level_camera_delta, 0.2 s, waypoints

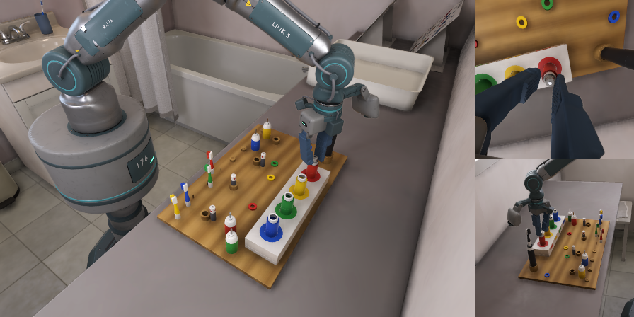R 213 492 584, 4 100 3, 90 -5 44, 24. Camera 616, 0 65 76, 100 0 0

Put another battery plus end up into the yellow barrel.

R502494502500498500500
